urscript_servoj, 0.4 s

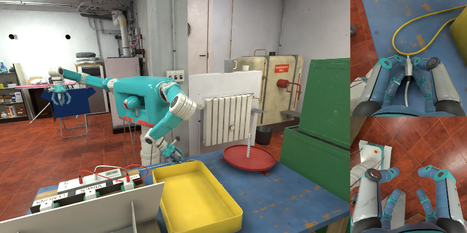R joints 56 93 -33 111 105 -104 158, 377 -436 288, 0 0 -100, -54 -84 0, 48, tips 0 -31 123, 31 0 123, 0 30 123, -30 0 123. L joints 75 66 -122 134 76 -87 -11, 156 416 18, -43 57 -70, 27 82 50, 19, tips 0 15 123, 15 0 124, 0 -17 120, -17 0 120. Torso joints 423. Base. Camera 901 977 569, -75 -60 -30, -62 79 -3
servoj([0.9836, 1.6297, -0.5839, 1.9320, 1.8322, -1.8094, 2.7633]) # right
rq_move(158) # right
set_thumb([0.000, -0.031, 0.123]) # right
set_index([0.031, 0.000, 0.123]) # right
set_middle([0.000, 0.030, 0.123]) # right
set_ring([-0.030, 0.000, 0.123]) # right
servoj([1.3065, 1.1568, -2.1262, 2.3404, 1.3335, -1.5234, -0.1950]) # left
rq_move(217) # left
set_thumb([0.000, 0.015, 0.123]) # left
set_index([0.015, 0.000, 0.124]) # left
set_middle([0.000, -0.017, 0.120]) # left
set_ring([-0.017, 0.000, 0.120]) # left
set_torso([0.423])
set_base([0.000, 0.000, 0.0000])

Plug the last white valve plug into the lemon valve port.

servoj([0.9873, 1.6267, -0.5842, 1.9315, 1.8316, -1.8130, 2.7660]) # right
set_thumb([0.000, -0.030, 0.123]) # right
set_index([0.030, 0.000, 0.123]) # right
set_middle([0.000, 0.031, 0.123]) # right
set_ring([-0.030, 0.000, 0.124]) # right
servoj([1.2986, 1.1514, -2.1297, 2.3293, 1.3268, -1.5166, -0.1992]) # left
rq_move(220) # left
set_thumb([0.000, 0.007, 0.123]) # left
set_index([0.005, 0.000, 0.123]) # left
set_middle([0.000, -0.023, 0.123]) # left
set_ring([-0.025, 0.000, 0.123]) # left
set_base([0.000, 0.000, 0.0002])
